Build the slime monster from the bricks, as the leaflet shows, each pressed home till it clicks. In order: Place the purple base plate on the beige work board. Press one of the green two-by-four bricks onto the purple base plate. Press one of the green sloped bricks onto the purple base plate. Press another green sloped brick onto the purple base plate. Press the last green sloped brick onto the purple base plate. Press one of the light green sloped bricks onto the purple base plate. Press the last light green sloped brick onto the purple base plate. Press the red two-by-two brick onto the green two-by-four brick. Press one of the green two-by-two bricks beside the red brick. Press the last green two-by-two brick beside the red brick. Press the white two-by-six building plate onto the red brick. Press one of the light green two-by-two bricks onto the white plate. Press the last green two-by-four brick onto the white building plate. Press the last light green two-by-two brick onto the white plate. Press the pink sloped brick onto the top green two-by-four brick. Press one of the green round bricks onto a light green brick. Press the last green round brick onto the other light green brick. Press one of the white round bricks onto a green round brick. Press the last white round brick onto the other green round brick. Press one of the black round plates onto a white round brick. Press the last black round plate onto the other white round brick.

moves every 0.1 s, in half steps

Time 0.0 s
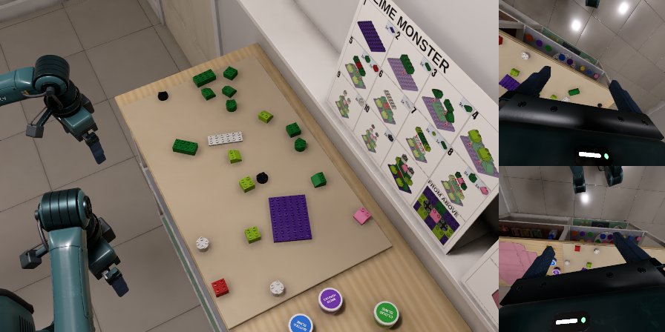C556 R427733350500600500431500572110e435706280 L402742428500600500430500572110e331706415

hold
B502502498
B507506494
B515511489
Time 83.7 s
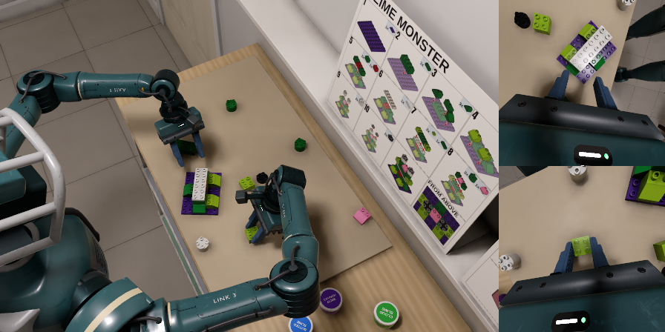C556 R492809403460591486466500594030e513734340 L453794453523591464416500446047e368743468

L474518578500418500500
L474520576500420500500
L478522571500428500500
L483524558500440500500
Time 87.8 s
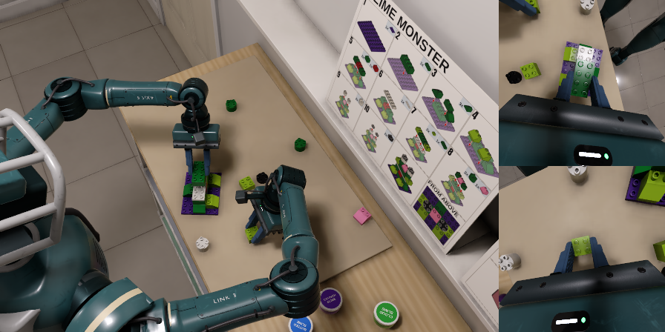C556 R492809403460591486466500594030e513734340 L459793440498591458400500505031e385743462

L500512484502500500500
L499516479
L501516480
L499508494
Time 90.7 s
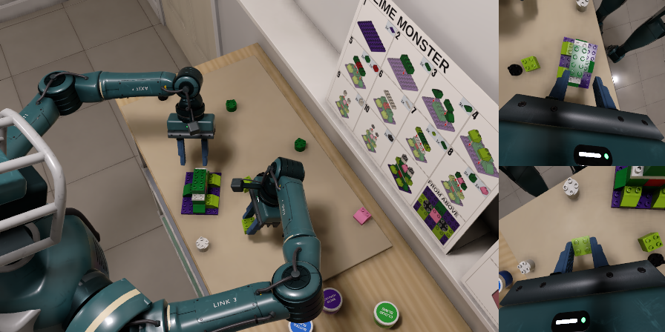C556 R489798405459591492481500598030e514730336 L455787447498591458400500505045e382740464

R470490516500548502500e503484478 L469500589
R470490514500548502500e503484480 L475504572
R472490514500548500500 L484510550
R472490516500550500500 L492512527
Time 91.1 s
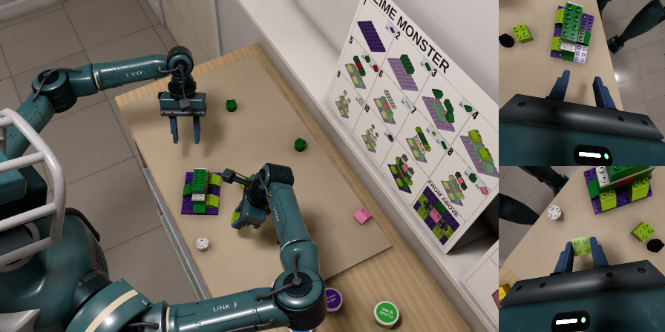C556 R483796408459591508518500598030e515727332 L450788463498591458400500505045e379740466

R470490516500550500500
R470492516500550500500
R472492516500550500500 L500500500
R472492514500550500500
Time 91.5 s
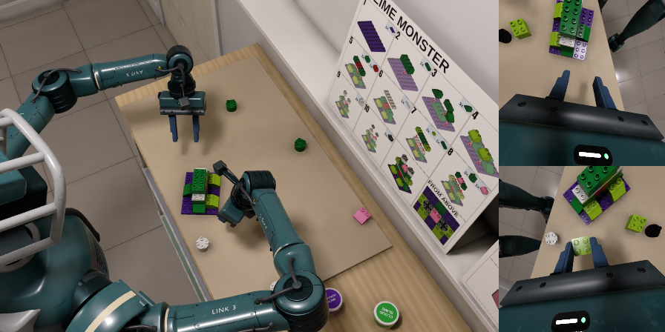C556 R476794412465591523554500584030e515723329 L449789464498591458400500505045e379740466

R470492516500550500500e495468505
R470492516500550500500e490460516
R472492516500550500500
R472492516500550502500
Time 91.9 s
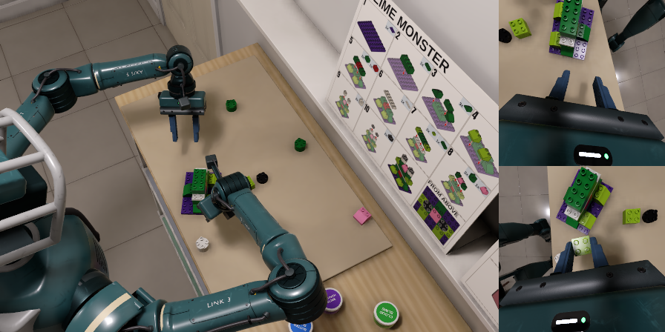C556 R469792415476591535581499558030e513715333 L449789464498591459400500505045e379740466

R470494516500550502500
R470496516500550500500
R470500516500550500500
R472502514502548500500
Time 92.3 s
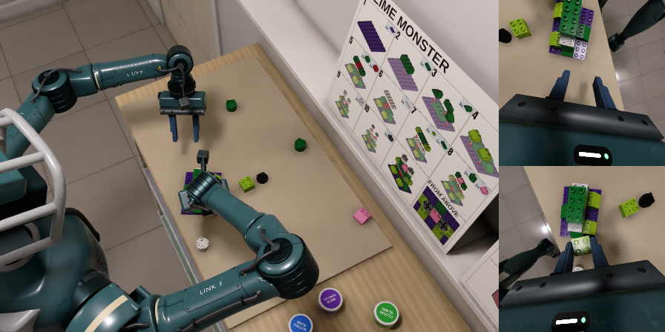C556 R463791418490591541597500524030e509709341 L449789464498591459400500505045e379740466

R475502513502546500500
R479504510500536502500
R488506508500524502500e487498528
R495506505500514500500e490496518
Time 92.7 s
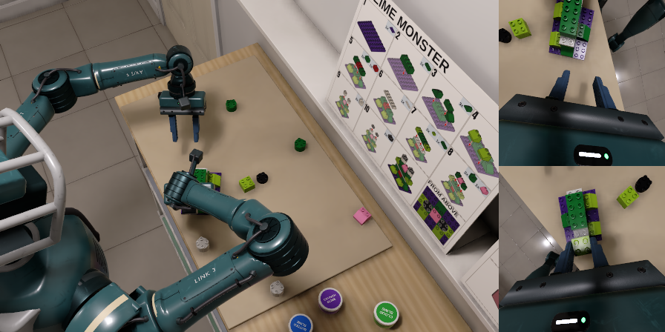C556 R458792420501591542600500498030e505708350 L449789464498591459400500505045e379740466

hold
hold
hold
R503506507
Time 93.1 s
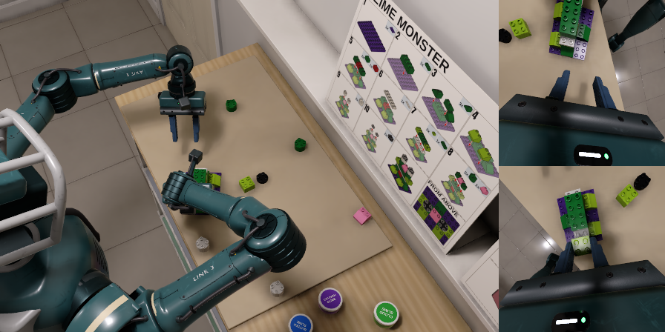C556 R458793421502591542600500495030e505708351 L449789464498591458400500505045e379740466

R503514515498500500500
R504516519
R504514519
R496510509
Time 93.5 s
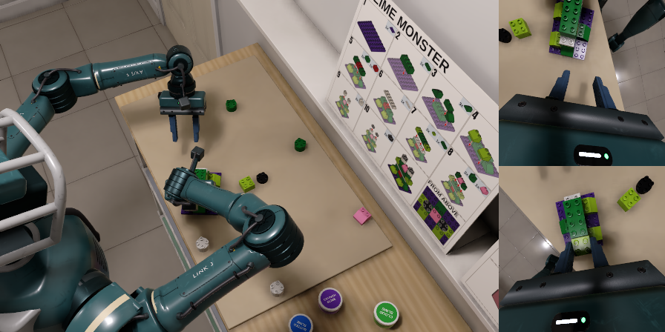C556 R459795424502591542600499495030e504710354 L449789464498591459400500505045e379740466

R490510500
R495518497498500502500
R503522495496500501500
R504522493496500501500
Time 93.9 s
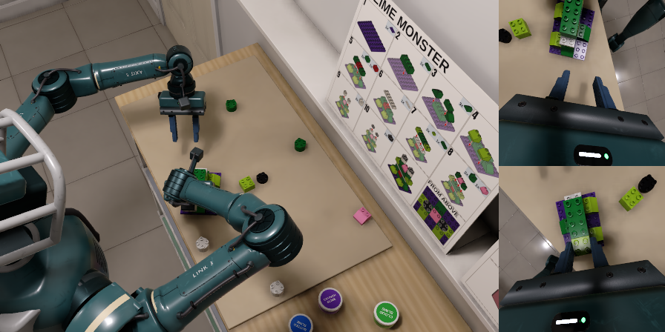C556 R458796424503591542600499495030e504711355 L449789464498591459400500505045e379740466

R503524495
R503514497496500501500
R503506497498500502500
R502504498
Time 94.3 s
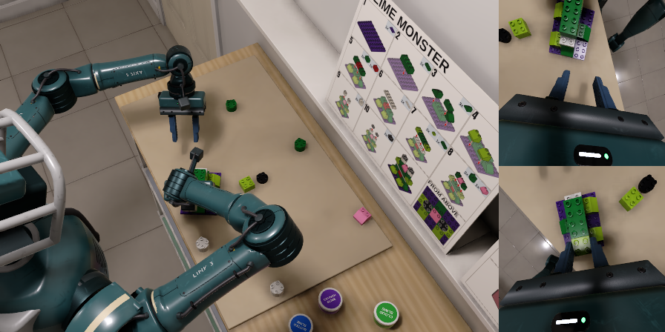C556 R458796424503591542600499495030e504711354 L449789464498591459400500505045e379740466

hold
hold
hold
R500500500500500500500
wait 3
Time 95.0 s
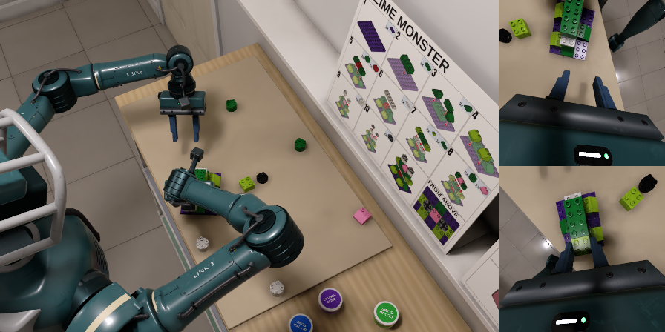C556 R458796424502591542600500495030e504711354 L449789464498591458400500505045e379740466

R500500500500500500514
hold
hold
hold
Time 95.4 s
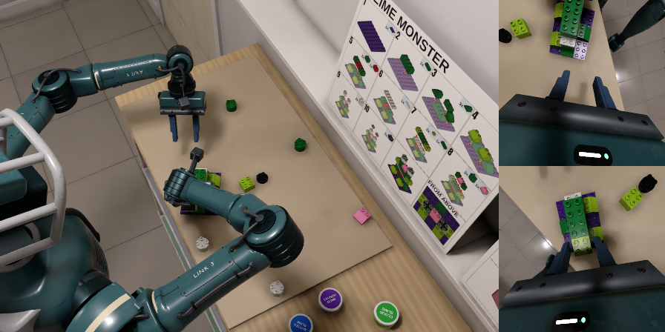C556 R458796424502591542600500495044e504711354 L449789464498591459400500505045e379740466

hold
R502494498
R502486498498500500500
R502474498
R502466498500500500503
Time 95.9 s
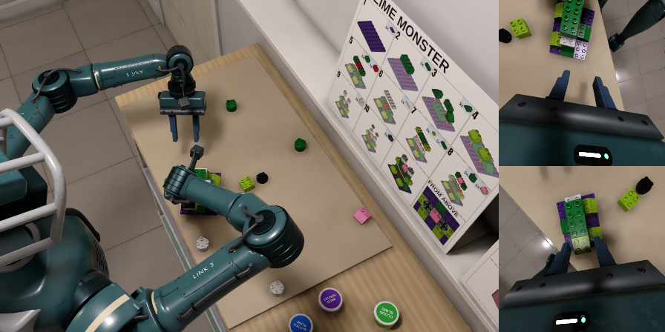C556 R459793424502591541600499496044e504709353 L449789464498591458400500505045e379740466

R515472497500504500500 L507496495500490500500
R533482497502508500500 L516494491502476500500
R567492495504516499500e518498459 L528494484506456501500
R598496492506524499500e524504442 L543496475508434502500
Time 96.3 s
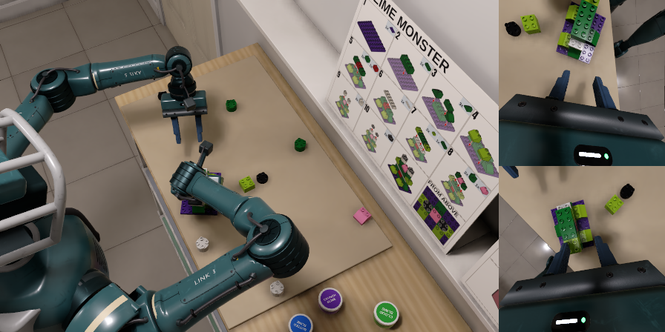C556 R467789423505591542599499489047e506708346 L453788462505592461401499485045e378739466

R617502490508528500500e525512436 L552498471508422502500
R625508490509530498500 L554500469507414504500
R627512490509530496500 L555500467505412505500
R628516488507532497500 L557502468505412505500
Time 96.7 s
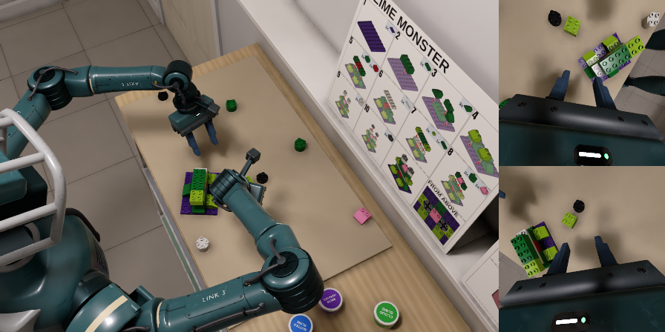C556 R494790422516587546594500467047e512712333 L465788456523594475429499430045e377738466

R630516489507532497500e516538457 L557510468505412507500
R630516489507530495500 L557520468505412507500
R630514487508532494500 L557528468502410509500
R628514488508532494500 L554528469500412508500
